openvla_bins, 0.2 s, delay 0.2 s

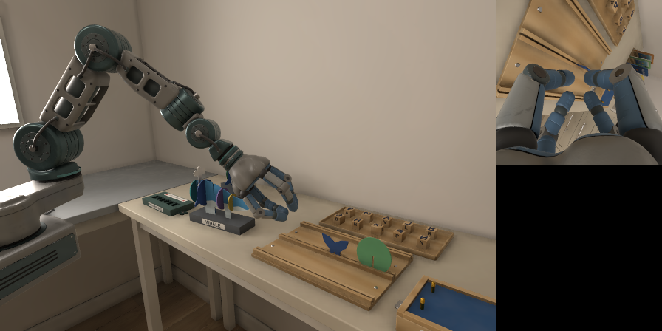R 89 99 736, 74 67 -1, 32 -37 -87, 26, tips 0 -22 157, 22 0 157, 0 23 157, -23 0 157. Base. Camera 383, -6 -97 -24

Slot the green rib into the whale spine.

150 130 116 130 157 131 41 128 128 128 128 128 128 128 128 128 128 128 128 128 128 128
